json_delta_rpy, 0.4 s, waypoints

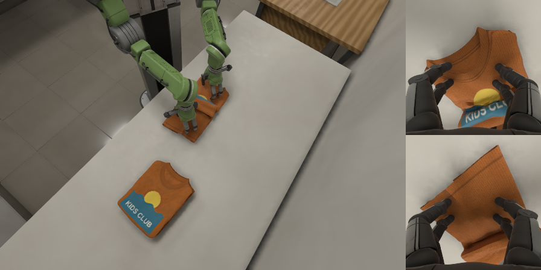R 437 -95 824, 0 0 -100, -100 7 0, 79, tips 18 -48 147, 18 48 147, -18 48 147, -18 -48 147. L 336 100 824, 0 0 -100, 100 -7 0, 79, tips 18 48 147, 18 -48 146, -18 -48 147, -18 48 147. Base. Camera 776 -266 1622, -28 24 -93, 49 87 8

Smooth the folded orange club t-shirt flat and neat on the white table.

{"right": {"position": {"x": -0.3, "y": 0.1, "z": -4.3}, "thumb": {"thumb_x": 0.0, "thumb_y": -0.2, "thumb_z": 0.0}, "index": {"index_x": 0.0, "index_y": 0.3, "index_z": 0.0}, "middle": {"middle_x": 0.0, "middle_y": 0.4, "middle_z": 0.0}, "ring": {"ring_x": 0.0, "ring_y": -0.3, "ring_z": 0.0}}, "left": {"position": {"x": -0.1, "y": 0.2, "z": -4.5}, "thumb": {"thumb_x": 0.0, "thumb_y": 0.2, "thumb_z": 0.0}, "index": {"index_x": 0.0, "index_y": -0.3, "index_z": 0.0}, "middle": {"middle_x": 0.0, "middle_y": -0.3, "middle_z": 0.0}, "ring": {"ring_x": 0.0, "ring_y": 0.3, "ring_z": 0.0}}}
